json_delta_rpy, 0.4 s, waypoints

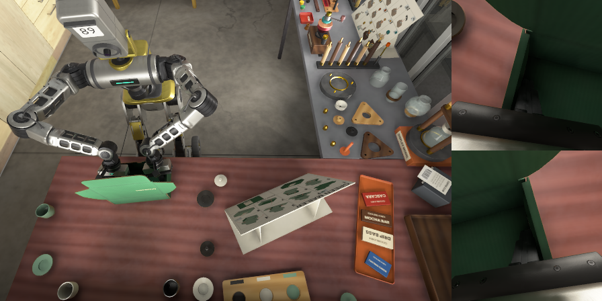R 493 -86 23, 46 -11 -88, -5 -99 10, 0. L 492 123 23, 45 11 -89, 6 -99 -9, 0. Base. Camera 865 390 1014, -46 2 -89, 8 100 -3

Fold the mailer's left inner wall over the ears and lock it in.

{"right": {"position": {"x": 16.3, "y": 37.5, "z": 25.0}, "rotation": {"roll": 0.6, "pitch": -0.8, "yaw": 0.1}}, "left": {"position": {"x": 17.6, "y": 8.2, "z": 24.7}, "rotation": {"roll": -0.2, "pitch": -1.0, "yaw": 0.0}}}
